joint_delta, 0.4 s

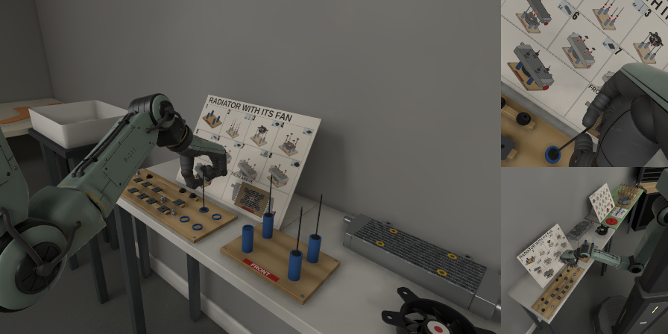R joints -79 1 112 -18 -73 25, 229 498 80, 7 10 -99, 60 79 12, 3, tips 22 41 129, 24 73 131, 8 52 89, -13 48 80. Torso joints 735. Base. Camera 384 -228 445, -5 92 -39, 100 7 4

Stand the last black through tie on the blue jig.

R500500500500500500497t500505500i501493500m500500500r500500500 B500500500
